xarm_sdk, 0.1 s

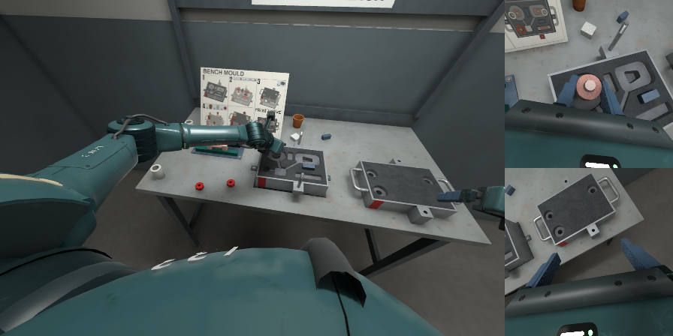R 460 -382 223, 57 -9 -82, -14 -99 1, 110. L 651 110 104, 66 -25 -71, -35 -94 0, 41. Base. Camera 104 26 582, 63 22 -74, 33 -95 0
right.set_servo_cartesian([460.2, -381.9, 223.0, 179.3, -35.1, -7.6])
right.set_gripper_position(850)
left.set_servo_cartesian([651.3, 109.9, 103.6, -180.0, -45.0, -20.6])
left.set_gripper_position(315)
base.move(0.0, 0.0, 0.0)

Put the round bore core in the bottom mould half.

right.set_servo_cartesian([460.5, -382.0, 223.0, 179.4, -35.2, -7.6])
left.set_servo_cartesian([650.7, 109.8, 97.4, -180.0, -45.0, -20.5])
left.set_gripper_position(242)
